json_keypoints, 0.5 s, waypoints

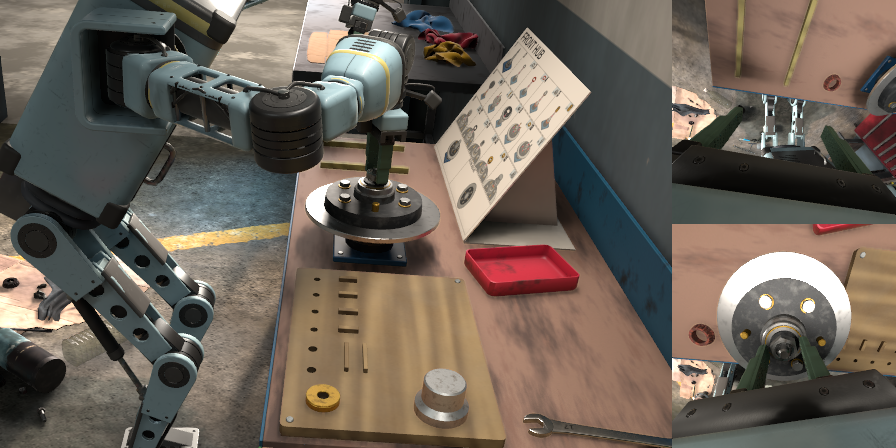R 468 -214 134, 0 0 -100, 30 -95 0, 42. L 419 226 209, -24 -27 -93, 5 -96 27, 110. Base. Camera 346 -1474 654, 4 89 -45, 100 -1 7
{"right": {"points": [467.5, -214.0, 254.4, 458.1, -183.9, 134.5, 477.0, -243.4, 134.4]}, "left": {"points": [447.9, 258.9, 321.2, 422.7, 163.4, 226.9, 415.8, 288.4, 191.8]}, "base": [0.0, 0.0, 0.000]}

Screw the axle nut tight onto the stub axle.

{"right": {"points": [467.2, -214.1, 254.5, 464.5, -204.1, 134.5, 470.0, -223.5, 134.4]}, "left": {"points": [447.7, 258.3, 321.5, 422.8, 163.0, 227.0, 415.4, 288.1, 192.3]}, "base": [0.0, -0.1, 0.000]}
